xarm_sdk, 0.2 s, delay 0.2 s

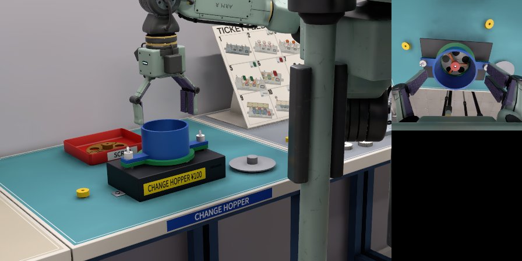R 555 234 139, 0 0 -100, 33 -94 0, 116. Base. Camera -683 594 479, 91 -31 -28, -34 -94 -3
arm.set_servo_cartesian([554.5, 233.7, 138.8, -179.9, -0.2, 19.5])
arm.set_gripper_position(820)
base.move(0.0, 0.0, 0.0)

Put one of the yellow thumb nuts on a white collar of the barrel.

arm.set_servo_cartesian([636.1, 196.9, 159.2, -180.1, -0.1, 45.1])
arm.set_gripper_position(536)
